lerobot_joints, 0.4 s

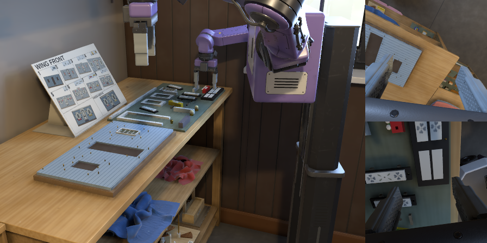R joints 107 121 59 118 45 95 74, 281 -531 74, 1 0 -100, -98 21 -1, 74. L joints 164 62 41 114 -15 -121 82, 401 301 395, 0 0 -100, 0 100 0, 94. Torso joints 826. Base. Camera 235 1227 600, 8 -93 -37, -100 -8 -1
{"right_j1.pos": 107.2, "right_j2.pos": 121.5, "right_j3.pos": 58.9, "right_j4.pos": 118.4, "right_j5.pos": 45.4, "right_j6.pos": 95.4, "right_j7.pos": 73.8, "right_grip.pos": 78, "left_j1.pos": 164.1, "left_j2.pos": 62.3, "left_j3.pos": 40.8, "left_j4.pos": 113.8, "left_j5.pos": -14.6, "left_j6.pos": -121.2, "left_j7.pos": 81.5, "left_grip.pos": 100, "t1.pos": 825.6, "forward.pos": 0.0, "left.pos": 0.0, "turn_left.pos": 0.0}

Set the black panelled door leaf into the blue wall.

{"right_j1.pos": 106.0, "right_j2.pos": 125.6, "right_j3.pos": 62.1, "right_j4.pos": 112.4, "right_j5.pos": 46.5, "right_j6.pos": 95.8, "right_j7.pos": 68.0, "right_grip.pos": 78, "left_j1.pos": 164.1, "left_j2.pos": 62.3, "left_j3.pos": 40.8, "left_j4.pos": 113.9, "left_j5.pos": -14.6, "left_j6.pos": -121.2, "left_j7.pos": 81.5, "left_grip.pos": 100, "t1.pos": 825.6, "forward.pos": 0.1, "left.pos": 0.0, "turn_left.pos": 0.0}
